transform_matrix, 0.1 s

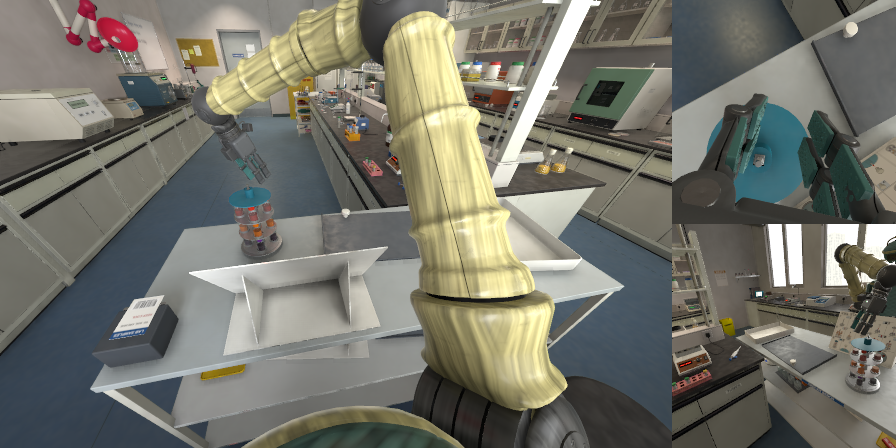R 846 -269 303, 12 -37 -92, -95 -30 0, 44. Base. Head -37 36. Camera 120 -52 607, 65 -49 -59, -60 -80 0
matrix: 0.273 -0.955 0.116 0.846 -0.880 -0.297 -0.372 -0.269 0.390 -0.001 -0.921 0.303; gripper: 0.044
base: 0.000 0.000 0.000
head: -0.646 0.627

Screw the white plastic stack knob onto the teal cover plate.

matrix: 0.316 -0.941 0.120 0.842 -0.882 -0.338 -0.328 -0.316 0.349 -0.002 -0.937 0.288
